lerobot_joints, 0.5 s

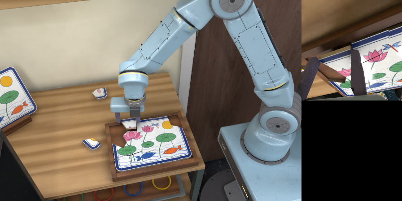R joints 36 28 25 115 -30 47 -91, 489 -130 907, 0 0 -100, -98 20 0, 54. Torso joints 469. Base. Camera 568 486 1648, -14 -67 -73, -98 21 -1
{"j1.pos": 35.8, "j2.pos": 28.3, "j3.pos": 24.7, "j4.pos": 114.7, "j5.pos": -30.5, "j6.pos": 47.3, "j7.pos": -90.8, "grip.pos": 75, "t1.pos": 469.0, "forward.pos": 0.0, "left.pos": 0.0, "turn_left.pos": 0.0}

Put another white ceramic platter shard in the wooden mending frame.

{"j1.pos": 36.0, "j2.pos": 29.3, "j3.pos": 24.9, "j4.pos": 114.8, "j5.pos": -30.4, "j6.pos": 46.2, "j7.pos": -91.0, "grip.pos": 68, "t1.pos": 469.0, "forward.pos": 0.0, "left.pos": 0.2, "turn_left.pos": 0.0}
